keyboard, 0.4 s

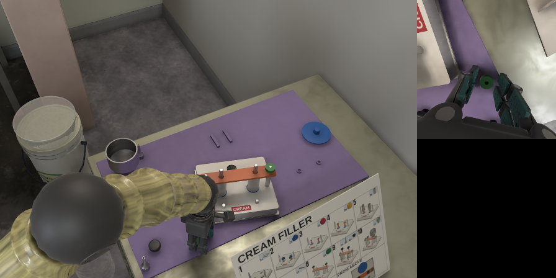R -19 1100 555, 0 100 0, -30 0 -95, 42. Base. Camera 1132, 0 77 64, 100 0 0

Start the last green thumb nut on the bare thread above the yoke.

> a1 q1 x38
